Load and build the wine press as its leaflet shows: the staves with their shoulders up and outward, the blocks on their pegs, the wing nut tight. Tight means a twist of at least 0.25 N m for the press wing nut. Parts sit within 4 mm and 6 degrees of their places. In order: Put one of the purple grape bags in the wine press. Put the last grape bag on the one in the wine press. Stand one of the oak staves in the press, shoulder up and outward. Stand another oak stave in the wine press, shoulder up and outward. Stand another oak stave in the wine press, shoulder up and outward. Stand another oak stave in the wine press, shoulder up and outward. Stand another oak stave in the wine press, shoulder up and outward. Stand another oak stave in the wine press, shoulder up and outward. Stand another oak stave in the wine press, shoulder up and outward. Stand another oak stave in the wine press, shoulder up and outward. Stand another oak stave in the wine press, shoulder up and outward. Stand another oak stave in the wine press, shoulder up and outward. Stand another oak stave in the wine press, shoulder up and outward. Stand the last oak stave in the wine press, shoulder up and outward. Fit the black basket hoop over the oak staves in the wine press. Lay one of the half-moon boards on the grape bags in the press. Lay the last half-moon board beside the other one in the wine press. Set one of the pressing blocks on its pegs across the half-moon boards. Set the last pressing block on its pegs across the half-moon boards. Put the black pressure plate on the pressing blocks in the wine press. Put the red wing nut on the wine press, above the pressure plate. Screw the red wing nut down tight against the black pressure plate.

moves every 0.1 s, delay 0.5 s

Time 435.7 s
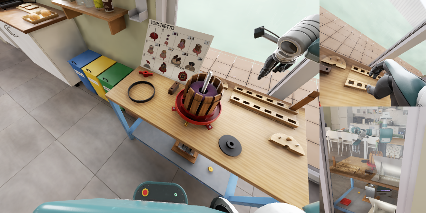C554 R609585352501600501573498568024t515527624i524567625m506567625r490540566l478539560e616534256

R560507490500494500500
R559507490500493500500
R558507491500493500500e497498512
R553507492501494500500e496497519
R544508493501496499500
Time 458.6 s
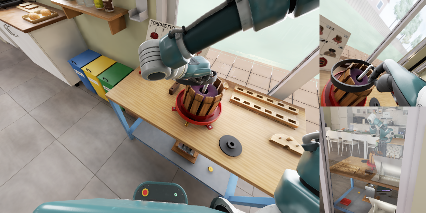C554 R531576335535592517583462540000t499555617i521541619m507554626r490543556l478541551e555494292

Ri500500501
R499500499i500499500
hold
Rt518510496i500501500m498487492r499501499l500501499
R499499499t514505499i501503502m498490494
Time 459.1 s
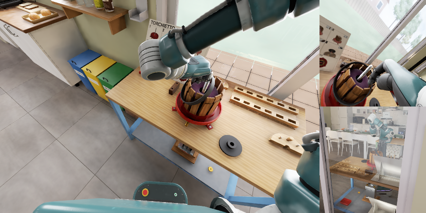C554 R531576335535592517583461540000t500565612i520538617m507549624r490543556l478541551e555494292

R499494499t513497503i502508504m500496496r500500501l500500501
R499488499500499500500t511480509i503518506m501509500r500499504l501499502
R500483499497493502500t512465511i502518504m500518501r500499507l501497507
R501481499493485505500t510465511i501520503m500519502r500498506l501498507
R503487499488477507500t509467509m500515502r500499503
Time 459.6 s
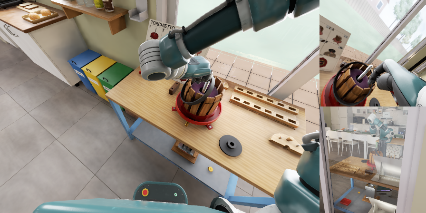C554 R531576335535592517583461540000t499564612i520538618m507549624r490543555l478542551e555494292

R504497500484471508500t505486503r500500502l500499502
R503503501481468506500t503495501m499501501r500500502l500500501e550514481
R502504501480467504500m499499500l500500501
R501504501480468502500t502501500r500500502
R501505501480469500500m500499500e526517493
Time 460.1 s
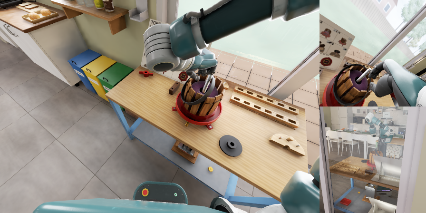C554 R531570335528595515578468554017t510533623i523563625m508567624r490541562l479539557e562491287

R501505501480469497500t501501500m500499500r500499501e516513498
R500505500481469494500r500499501
R499505500482470492500t500501500m499499500
R499506500484471490500
R498506499485472488500t501501500m499499500
